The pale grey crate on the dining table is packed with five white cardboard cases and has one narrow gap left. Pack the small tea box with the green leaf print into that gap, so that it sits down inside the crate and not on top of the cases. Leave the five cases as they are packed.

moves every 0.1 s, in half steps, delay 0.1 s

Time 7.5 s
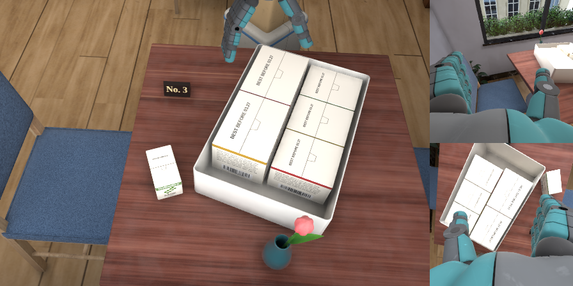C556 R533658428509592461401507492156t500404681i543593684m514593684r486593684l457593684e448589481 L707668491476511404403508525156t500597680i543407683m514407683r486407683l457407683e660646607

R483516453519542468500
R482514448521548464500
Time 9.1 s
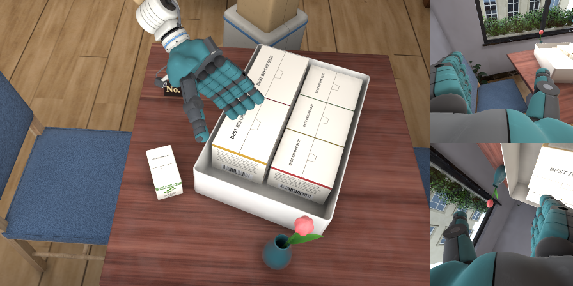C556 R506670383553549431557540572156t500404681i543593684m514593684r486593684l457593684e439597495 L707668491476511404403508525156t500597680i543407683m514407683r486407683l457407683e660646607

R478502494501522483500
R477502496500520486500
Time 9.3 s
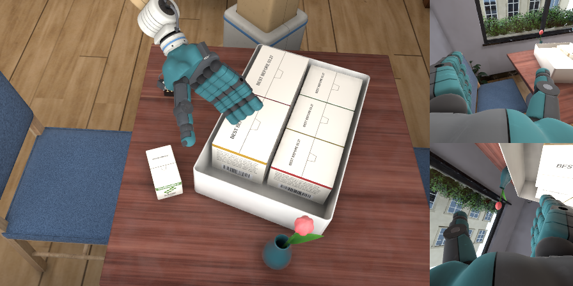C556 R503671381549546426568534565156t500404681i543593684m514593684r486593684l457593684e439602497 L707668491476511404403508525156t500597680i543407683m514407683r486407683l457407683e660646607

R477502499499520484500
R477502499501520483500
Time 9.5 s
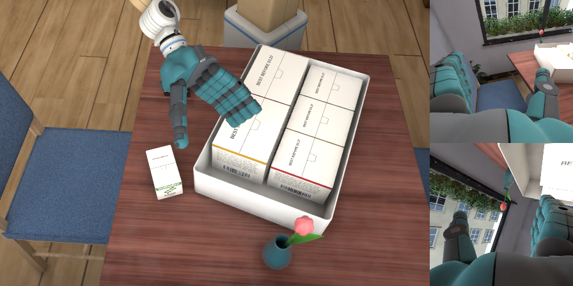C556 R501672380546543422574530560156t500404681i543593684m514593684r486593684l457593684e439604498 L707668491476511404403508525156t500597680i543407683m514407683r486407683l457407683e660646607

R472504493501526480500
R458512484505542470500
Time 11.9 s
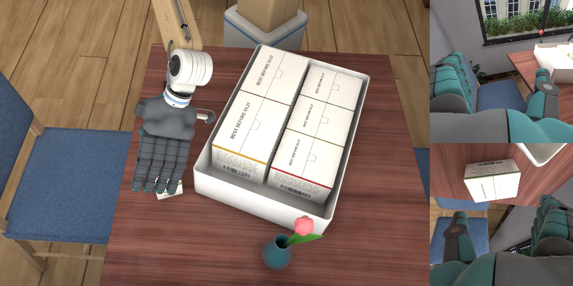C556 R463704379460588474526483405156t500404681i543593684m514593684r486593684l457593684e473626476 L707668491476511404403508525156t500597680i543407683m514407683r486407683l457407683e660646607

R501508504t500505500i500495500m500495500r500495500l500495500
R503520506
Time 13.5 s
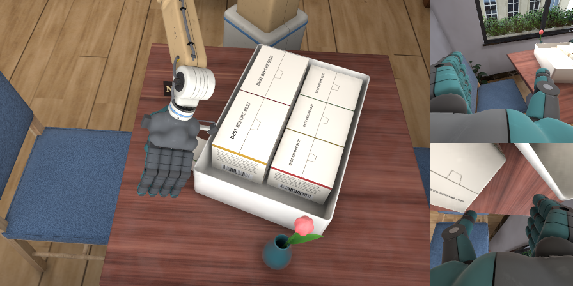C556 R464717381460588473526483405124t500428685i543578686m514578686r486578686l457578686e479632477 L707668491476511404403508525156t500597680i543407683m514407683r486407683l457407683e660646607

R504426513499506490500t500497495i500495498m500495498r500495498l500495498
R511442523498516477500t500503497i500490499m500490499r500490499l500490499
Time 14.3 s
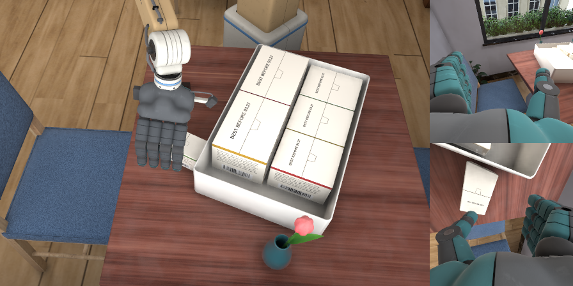C556 R472705391492597477488476404113t500429681i543567684m514567684r486567684l457567684e457619483 L707668491476511404403508525156t500597680i543407683m514407683r486407683l457407683e660646607

R521506537496528457500t500499500i500499500m500499500r500499500l500499500
R521516537496528457500t500503500i500498500m500498500r500498500l500498500
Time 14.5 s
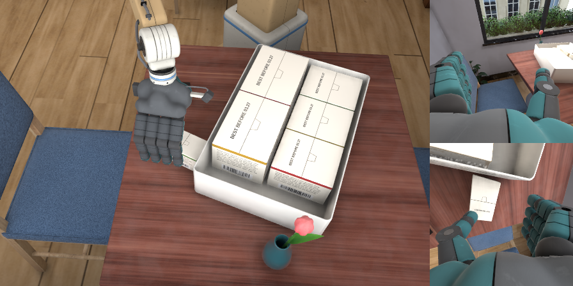C556 R475706395504597476474477406109t500431681i543566684m514566684r486566684l457566684e452616487 L707668491476511404404508525156t500597680i543407683m514407683r486407683l457407683e660646607

R520528533497526462500t500506500i500496500m500496500r500496500l500496500
R515544525498522472500t500499500i500499500m500499500r500499500l500499500
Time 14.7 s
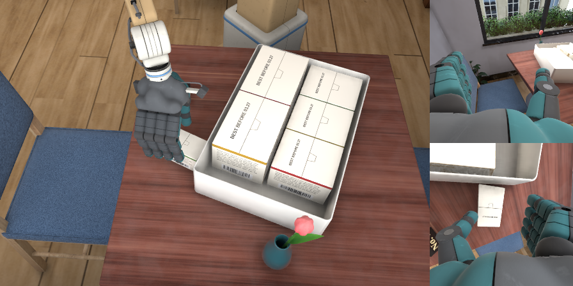C556 R477708398516595473462481410108t500431681i543565684m514565684r486565684l457565684e448614490 L707668491476511404403508525156t500597680i543407683m514407683r486407683l457407683e660646607

R509554516498514480500t500501500i500499500m500499500r500499500l500499500
R508558512498508486500i500501500m500501500r500501500l500501500
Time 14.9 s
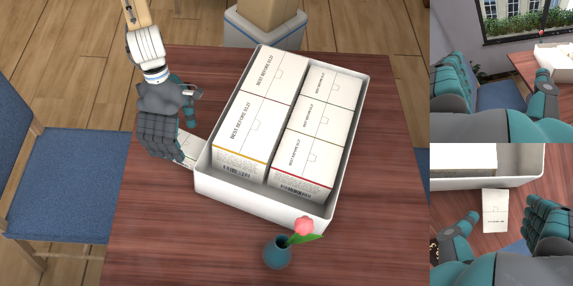C556 R479714400523593471454484413105t500433681i543564684m514564684r486564684l457564684e448617493 L707668491476511404403508525156t500597680i543407683m514407683r486407683l457407683e660646607

R507552510497506491500
R504542510499506496500
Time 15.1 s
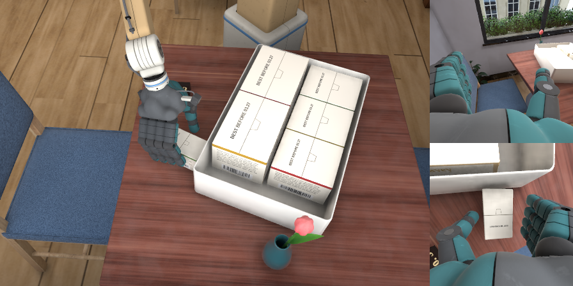C556 R479721401526592470451486414105t500432681i543564684m514564684r486564684l457564684e450622495 L707668491476511404403508525156t500597680i543407683m514407683r486407683l457407683e660646607

R501528507499504496500
R500512506
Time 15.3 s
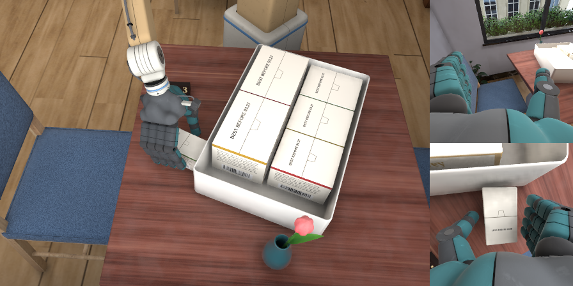C556 R480725402527591469449487415106t500432681i543564684m514564684r486564684l457564684e452626496 L707668491476511404403508525156t500597680i543407683m514407683r486407683l457407683e660646607

hold
hold
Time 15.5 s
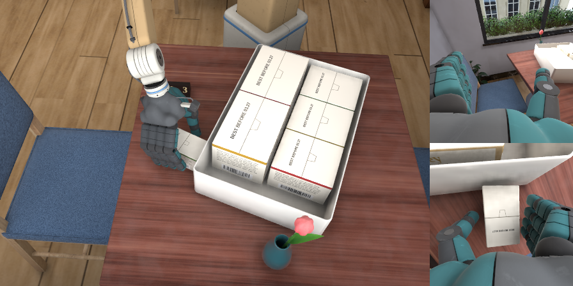C556 R480727402528591469449487415106t500432681i543564684m514564684r486564684l457564684e454627496 L707668491476511404403508525156t500597680i543407683m514407683r486407683l457407683e660646607

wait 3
R500494503
R500492506
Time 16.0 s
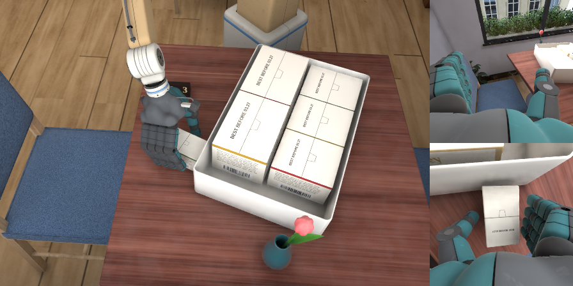C556 R480727402528591469449487415106t500432681i543564684m514564684r486564684l457564684e454627496 L707668491476511404403508525156t500597680i543407683m514407683r486407683l457407683e660646607

R500492506
hold
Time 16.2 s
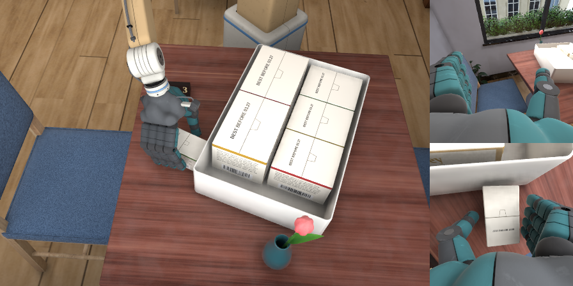C556 R480726402528591469449487415106t500432681i543564684m514564684r486564684l457564684e453627496 L707668491476511404403508525156t500597680i543407683m514407683r486407683l457407683e660646607

hold
Ri500498500m500498500r500498500l500498500
Rt500506500i500493500m500493500r500493500l500493500
Rt500511500i500488500m500488500r500488500l500488500
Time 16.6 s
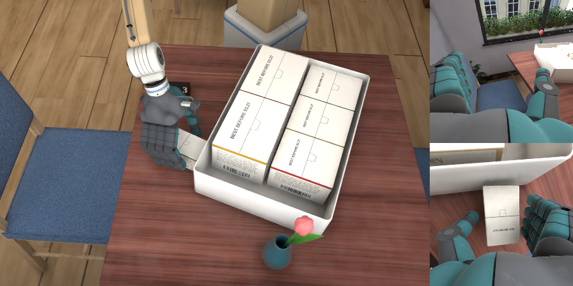C556 R480726402528591469449487415105t500433681i543563684m514563684r486563684l457563684e453627496 L707668491476511404403508525156t500597680i543407683m514407683r486407683l457407683e660646607

Ri500488500m500488500r500488500l500488500
Rt500511500i500488500m500488500r500488500l500488500
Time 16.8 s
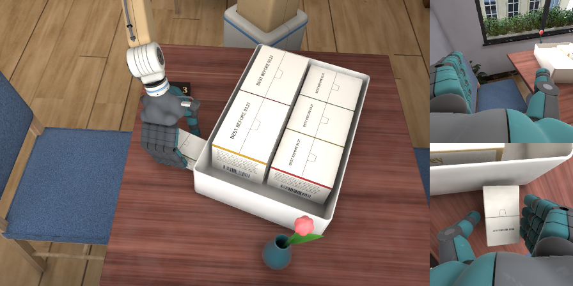C556 R480726402528591469449487415092t500438681i543556684m514556684r486556684l457556684e453627496 L707668491476511404403508525156t500597680i543407683m514407683r486407683l457407683e660646607

Rt500511500i500488500m500488500r500488500l500488500
Rt500511500i500488500m500488500r500488500l500488500
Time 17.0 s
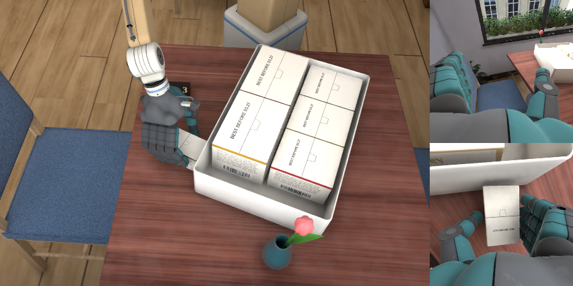C556 R480726402528591469449487415080t500443681i543549684m514549684r486549684l457549684e453627496 L707668491476511404403508525156t500597680i543407683m514407683r486407683l457407683e660646607

Rt500511500i500495500m500495500r500495500l500495500
Rt500511500i500495500m500495500r500495500l500495500
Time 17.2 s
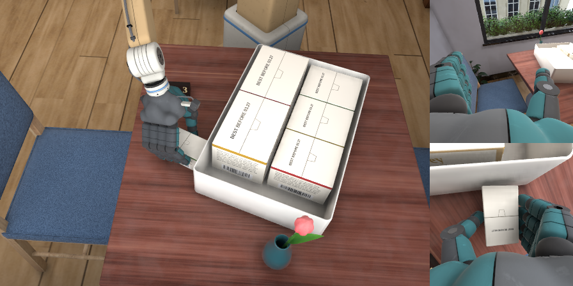C556 R480726402528591469449487415068t500448681i543542684m514542684r486542684l457542684e453627496 L707668491476511404403508525156t500597680i543407683m514407683r486407683l457407683e660646607

Rt500502500i500499500m500499500r500499500l500499500
Rt500504498i500497499m500497499r500497499l500497499
Rt500507498i500496499m500496499r500496499l500496499
hold
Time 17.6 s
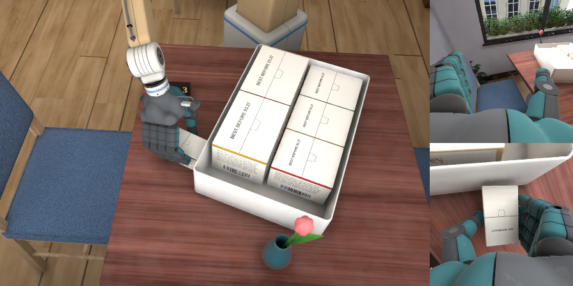C556 R480726402528591469449487415066t500450681i543542684m514542684r486542684l457542684e453627496 L707668491476511404403508525156t500597680i543407683m514407683r486407683l457407683e660646607

Rt500510499i500496500m500496500r500496500l500496500
hold
hold
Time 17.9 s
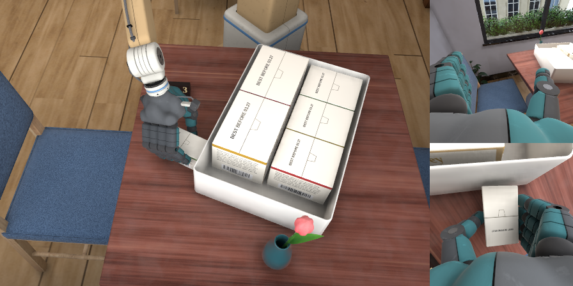C556 R480726402528591469449487415065t500450680i543541684m514541684r486541684l457541684e453627496 L707668491476511404403508525156t500597680i543407683m514407683r486407683l457407683e660646607

R500484503
R497472506
R484466521500498500500
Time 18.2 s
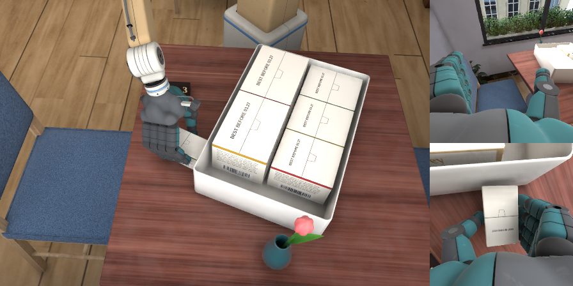C556 R480725402528591469449487415065t500450680i543541684m514541684r486541684l457541684e452626496 L707668491476511404403508525156t500597680i543407683m514407683r486407683l457407683e660646607

R472468537500496500500
R460480551500494500500
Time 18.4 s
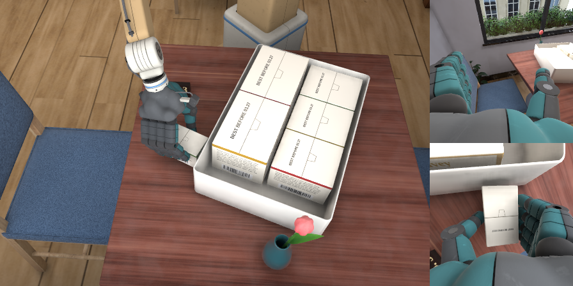C556 R478722404528591469449487415065t500450680i543541684m514541684r486541684l457541684e449623497 L707668491476511404403508525156t500597680i543407683m514407683r486407683l457407683e660646607

R459494555500492500500
R467510544
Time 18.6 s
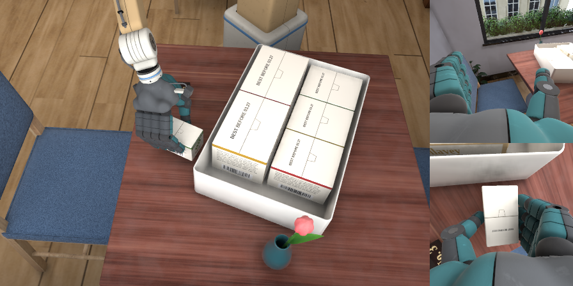C556 R474720409528591470451487414065t500450680i543541684m514541684r486541684l457541684e444618501 L707668491476511404403508525156t500597680i543407683m514407683r486407683l457407683e660646607

R482520525500496497500
R494522511501498499500
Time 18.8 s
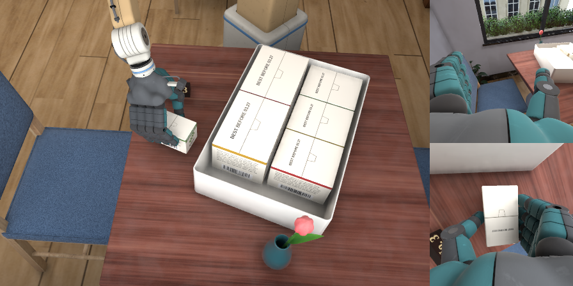C556 R470721414528591470453486413065t500450680i543541684m514541684r486541684l457541684e441617503 L707668491476511404403508525156t500597680i543407683m514407683r486407683l457407683e660646607

R500518503
hold
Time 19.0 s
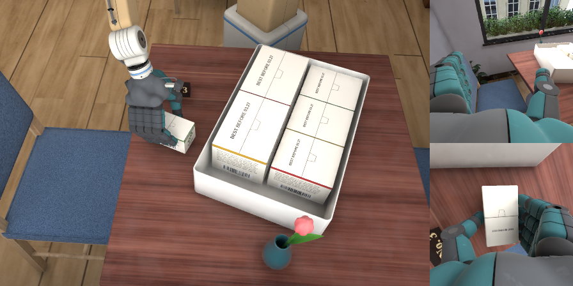C556 R469724415530591471454487412065t500450680i543541684m514541684r486541684l457541684e443619504 L707668491476511404403508525156t500597680i543407683m514407683r486407683l457407683e660646607

R498498504
hold
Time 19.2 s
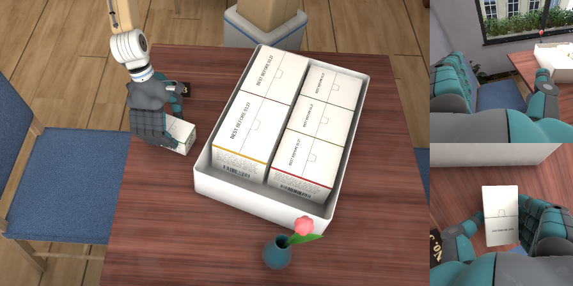C556 R470726415529591471454487412065t500450680i543541684m514541684r486541684l457541684e443621504 L707668491476511404403508525156t500597680i543407683m514407683r486407683l457407683e660646607

hold
R500498503t500507499
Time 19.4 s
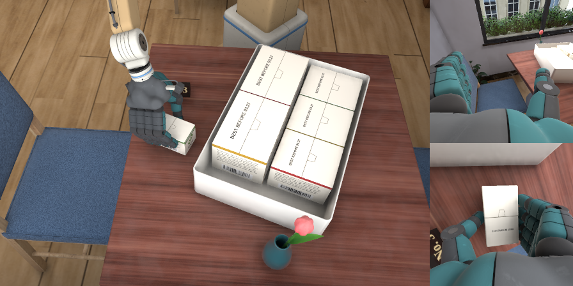C556 R470726415529591471454487412065t500450680i543541684m514541684r486541684l457541684e443620504 L707668491476511404403508525156t500597680i543407683m514407683r486407683l457407683e660646607

Rt500502500i500499500m500499500r500499500l500499500
R500498503t500499500i500501500m500501500r500501500l500501500
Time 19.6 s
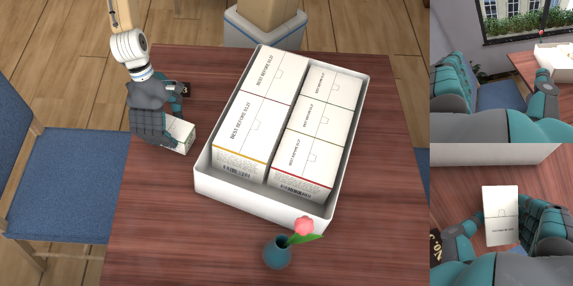C556 R469726415529591471454487412065t500450680i543541684m514541684r486541684l457541684e443621504 L707668491476511404403508525156t500597680i543407683m514407683r486407683l457407683e660646607

Rt500499500i500502500m500502500r500502500l500502500
Rt500498500i500502500m500502500r500502500l500502500
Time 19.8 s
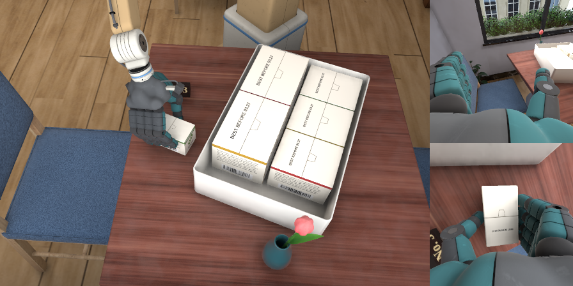C556 R469726415529591471454487412067t500449680i543542684m514542684r486542684l457542684e444621504 L707668491476511404403508525156t500597680i543407683m514407683r486407683l457407683e660646607

R500490503t500498500i500503500m500503500r500503500l500503500
R500478503t500494500i500507500m500507500r500507500l500507500
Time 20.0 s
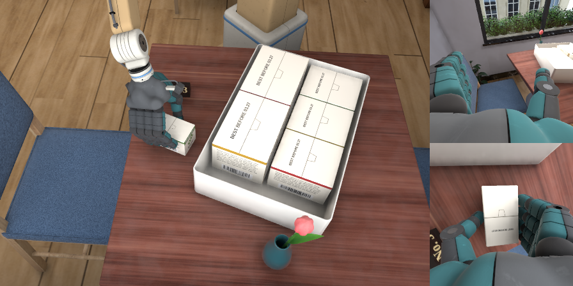C556 R469726415529591471454487412069t500448680i543543684m514543684r486543684l457543684e444621504 L707668491476511404403508525156t500597680i543407683m514407683r486407683l457407683e660646607

R500464503t500489500i500513500m500513500r500513500l500513500
R500448503t500485500i500517500m500517500r500517500l500517500
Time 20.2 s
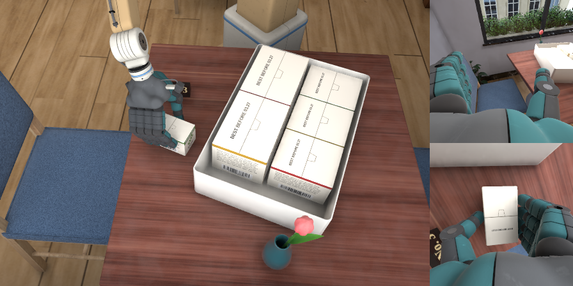C556 R470724415529591471454487412072t500447680i543545684m514545684r486545684l457545684e443619504 L707668491476511404403508525156t500597680i543407683m514407683r486407683l457407683e660646607

R500436503499498501500t500482500i500519500m500519500r500519500l500519500
R501434501497486508500t500480500i500519500m500519500r500519500l500519500
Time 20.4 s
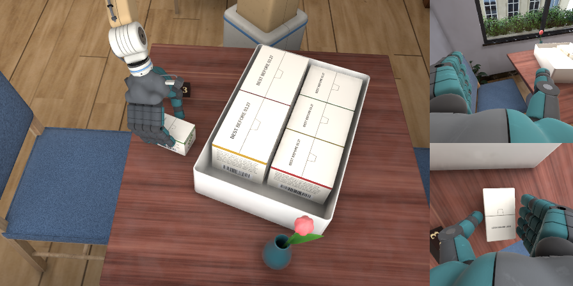C556 R469719415529591471453487412089t500440680i543555684m514555684r486555684l457555684e440614504 L707668491476511404403508525156t500597680i543407683m514407683r486407683l457407683e660646607

R503440500494472517500t500481500i500517499m500517499r500517499l500517499
R501454499491460525500t500479499i500518499m500518499r500518499l500518499
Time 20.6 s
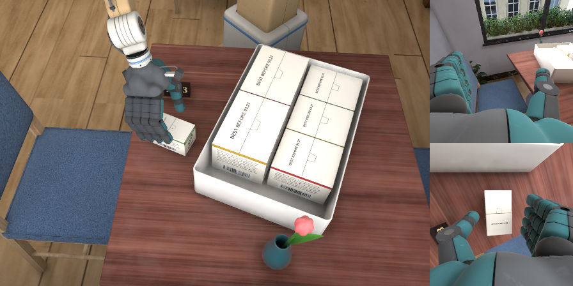C556 R469712415527592471458484411110t500430681i543566684m514566684r486566684l457566684e437606503 L707668491476511404403508525156t500597680i543407683m514407683r486407683l457407683e660646607

R500470497488450531500t500479499i500513500m500513500r500513500l500513500
R502482496488446534500t500487501i500512501m500512501r500512501l500512501
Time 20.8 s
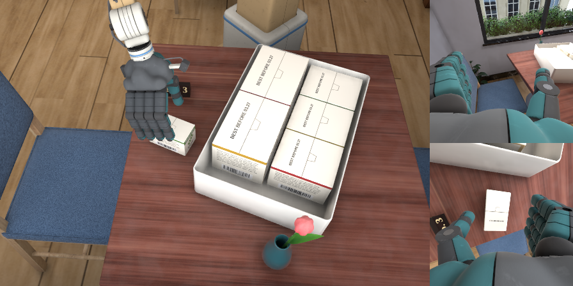C556 R470707414523593471473478406131t500419681i543577684m514577684r486577684l457577684e436600501 L707668491476511404403508525156t500597680i543407683m514407683r486407683l457407683e660646607

R501486499488448534500i500506501m500506501r500506501l500506501
R501488499486446535500t500496500i500505500m500505500r500505500l500505500
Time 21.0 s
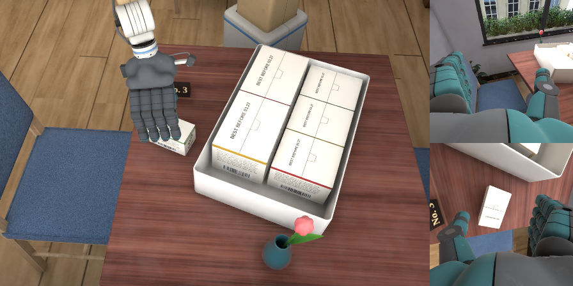C556 R470706414517594471496471404151t500408680i543585684m514585684r486585684l457585684e436599500 L707668491476511404403508525156t500597680i543407683m514407683r486407683l457407683e660646607

R501490499486446535500i500506499m500506499r500506499l500506499
R503492497488448534500
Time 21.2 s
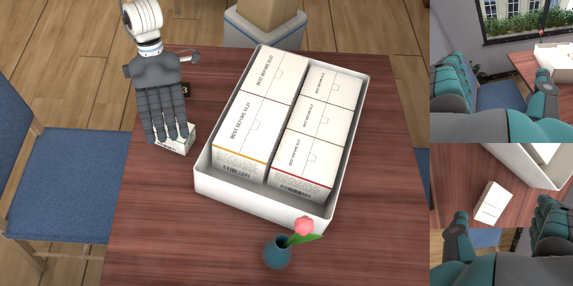C556 R470705413511594469521467408156t500405681i543588684m514588684r486588684l457588684e436598499 L707668491476511404403508525156t500597680i543407683m514407683r486407683l457407683e660646607

R503494497486448535500
R501494499486448535500
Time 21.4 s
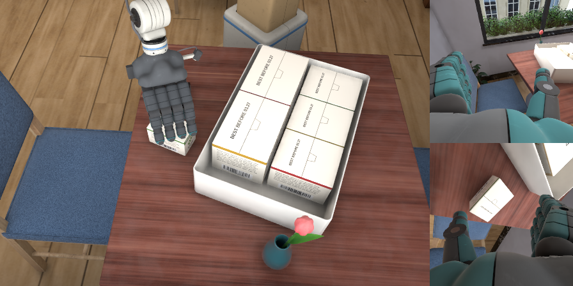C556 R470705412505594466543467416156t500404681i543593683m514593683r486593683l457593683e436599500 L707668491476511404403508525156t500597680i543407683m514407683r486407683l457407683e660646607

R501494499488450534500
R501494499488454531500
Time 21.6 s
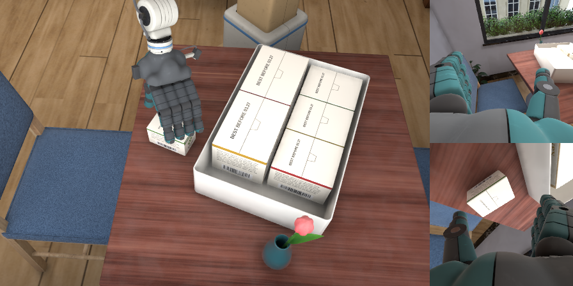C556 R470704412500592462563470428156t500404680i543594683m514594683r486594683l457594683e436600500 L707668491476511404403508525156t500597680i543407683m514407683r486407683l457407683e660646607

R501494499488458525500
R499496501491468520500
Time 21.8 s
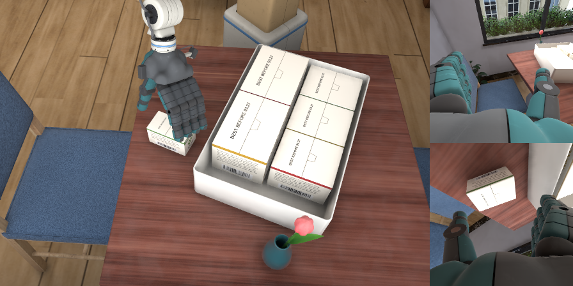C556 R470704411496590457578476443156t500404680i543594683m514594683r486594683l457594683e436602502 L707668491476511404403508525156t500597680i543407683m514407683r486407683l457407683e660646607

R499496501494480514500
hold
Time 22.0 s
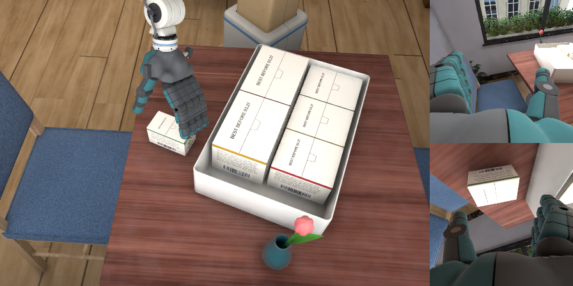C556 R470704411495588453587481455156t500404680i543594683m514594683r486594683l457594683e436603503 L707668491476511404403508525156t500597680i543407683m514407683r486407683l457407683e660646607

R501496504499498501500
hold
